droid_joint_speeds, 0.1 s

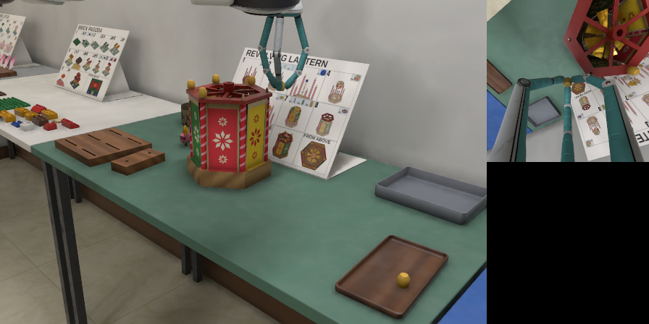R joints 84 76 -71 105 90 -101 21, 513 -498 241, 0 0 -100, 99 13 0, 15, tips 0 -14 199, 12 7 199, -12 7 199. Torso joints 328. Base. Camera -459 -789 448, 87 34 -36, 37 -93 1

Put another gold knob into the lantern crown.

[0.00, -0.23, 0.01, -0.08, -0.04, -0.02, 0.14, 1.00, 0.000, 0.000, 0.000, 0.000, 0.000, 0.000, 0.000, 0.000, 0.000, 0.000, 0.000, 0.000, 0.00]
